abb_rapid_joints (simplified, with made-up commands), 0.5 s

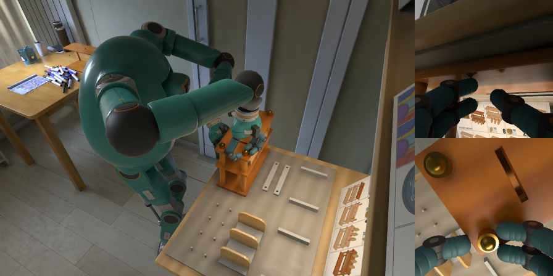R joints 108 90 -93 119 -72 81 -168, 381 -305 189, 1 1 -100, 81 59 1, 23, tips 0 -20 129, 12 19 131, -12 19 131. L joints 74 20 -84 115 -164 62 160, 359 -185 43, 47 -64 -61, 80 59 0, 12, tips 0 15 145, 12 -14 147, -12 -14 147. Torso joints 483. Base. Camera 323 -867 753, -6 75 -66, 100 4 -5
T_ROB_R: MoveAbsJ [108.3,89.8,-93.1,118.9,-72.4,81.2,-167.8], v10, fine, tool0;
T_ROB_R: g_MoveTo 22.6;
T_ROB_R: Set_thumb [0.0,-20.4,129.0];
T_ROB_R: Set_index [11.5,19.2,131.0];
T_ROB_R: Set_middle [-11.5,19.4,130.7];
T_ROB_L: MoveAbsJ [74.2,20.4,-84.1,114.6,-163.9,61.9,160.1], v10, fine, tool0;
T_ROB_L: g_MoveTo 12.1;
T_ROB_L: Set_thumb [0.0,15.1,145.3];
T_ROB_L: Set_index [11.5,-14.2,146.5];
T_ROB_L: Set_middle [-11.5,-13.9,146.8];
Set_torso [482.8];
Set_base [0.0,0.0,0.0];

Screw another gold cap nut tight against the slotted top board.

T_ROB_R: MoveAbsJ [108.3,89.9,-93.1,118.9,-72.5,80.9,-166.1], v10, fine, tool0;
T_ROB_R: g_MoveTo 11.6;
T_ROB_R: Set_thumb [0.0,-14.9,130.0];
T_ROB_R: Set_index [11.5,14.2,131.0];
T_ROB_R: Set_middle [-11.5,14.9,130.7];
T_ROB_L: MoveAbsJ [74.1,20.2,-84.3,114.2,-163.9,61.9,160.0], v10, fine, tool0;
T_ROB_L: g_MoveTo 13.8;
T_ROB_L: Set_thumb [0.0,15.0,145.1];
T_ROB_L: Set_index [11.5,-17.8,148.4];
T_ROB_L: Set_middle [-11.5,-14.2,146.9];
Set_base [-0.1,0.1,0.0];
